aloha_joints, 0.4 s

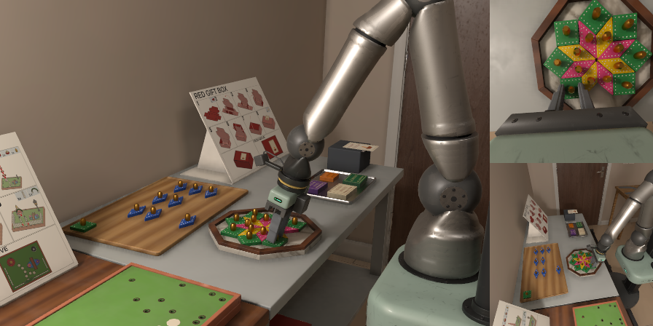R joints -17 7 -4 145 -15 13 28, 379 67 36, 27 0 -96, 0 -100 0, 26. Torso joints 408. Camera -93 1085 526, 46 -84 -28, -88 -48 1
[-0.298, 0.124, -0.062, 2.531, -0.265, 0.227, 0.491, 0.23, 0.408]

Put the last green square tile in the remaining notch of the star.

[-0.279, 0.075, -0.043, 2.516, -0.225, 0.289, 0.449, 0.23, 0.408]
